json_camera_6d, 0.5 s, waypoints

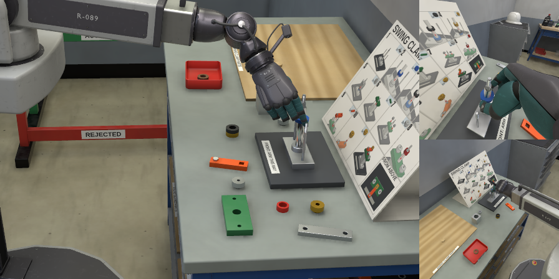R 199 -48 1459, 50 70 51, 18 49 -85, 9, tips 15 27 122, 15 68 122, 7 33 76, -8 29 69, -17 31 61. Camera 1661, 3 -86 -50
{"arm": {"position": [0.199, -0.048, 1.459], "rotation": [0.848, -0.516, -0.122, 0.178, 0.494, -0.851], "gripper": 0.009, "thumb": [0.015, 0.027, 0.122], "index": [0.015, 0.068, 0.122], "middle": [0.007, 0.033, 0.076], "ring": [-0.008, 0.029, 0.069], "little": [-0.017, 0.031, 0.061]}}

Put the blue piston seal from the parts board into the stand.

{"arm": {"position": [0.197, -0.004, 1.484], "rotation": [0.852, -0.509, -0.123, 0.175, 0.499, -0.849], "gripper": 0.000, "thumb": [0.015, 0.032, 0.121], "index": [0.016, 0.064, 0.122], "middle": [0.007, 0.033, 0.076], "ring": [-0.008, 0.029, 0.068], "little": [-0.016, 0.031, 0.061]}}
